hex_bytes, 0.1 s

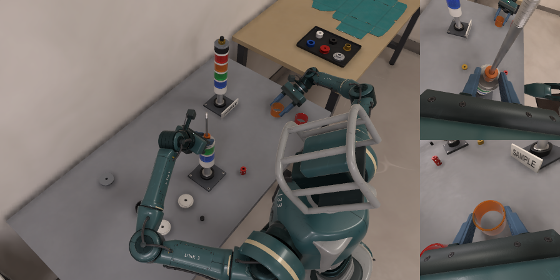R 301 1207 1105, -71 57 -41, -50 -1 86, 55. L -14 993 773, 47 67 57, 77 0 -64, 35. Base. Camera 1239, 0 79 61, 100 0 0

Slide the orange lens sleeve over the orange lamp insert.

8F27E87FE82E8087ED91576080578A800800800AD8800800800
